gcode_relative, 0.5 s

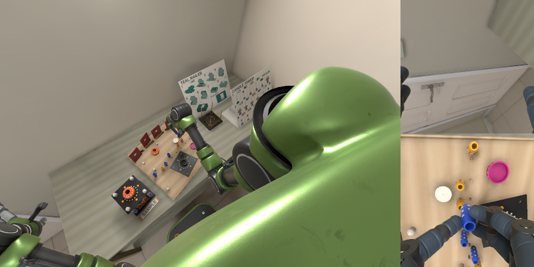R 541 -247 152, -7 -2 -100, -95 -31 7, 7, tips 0 -13 145, 12 11 146, -12 11 147. L 524 427 301, 80 37 -47, -43 -20 -88, 126, tips 0 75 145, 12 -74 147, -12 -74 147. Base. Head -40 57. Camera 87 -44 901, 42 -34 -84, -64 -77 0

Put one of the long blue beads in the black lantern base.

T1 G91 G1 X26.3 Y-112.0 Z22.0 A-0.3 B0.3 C-12.6 S0.0
T2 G91 G1 X-0.1 Y-0.3 Z0.2
